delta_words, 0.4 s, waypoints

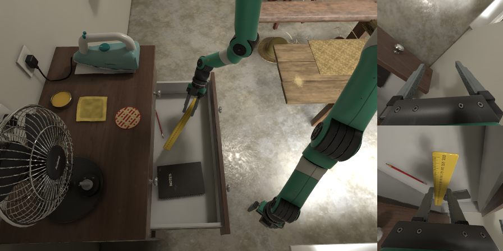R 5 978 574, -31 76 -57, 88 0 -48, 33. L 274 927 88, 0 100 0, 78 0 -63, 80. Base. Camera 1081, 1 89 45, 100 -1 0

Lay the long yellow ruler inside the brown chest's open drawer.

R right 1 down 15 tipaway 0 close 10 L right 0 B500500500
